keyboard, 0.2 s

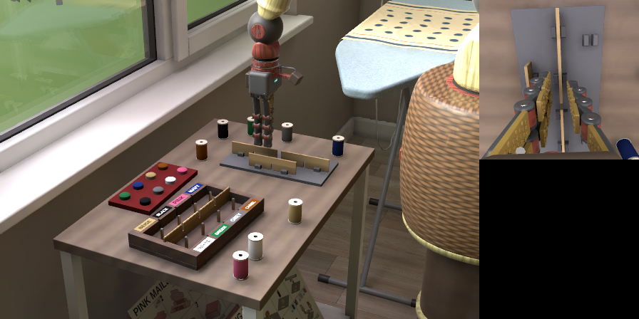R 59 727 1605, 1 100 -1, 43 0 90, 20. Camera 1541, 0 44 90, 100 1 0

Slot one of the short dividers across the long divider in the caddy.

> f1 s1
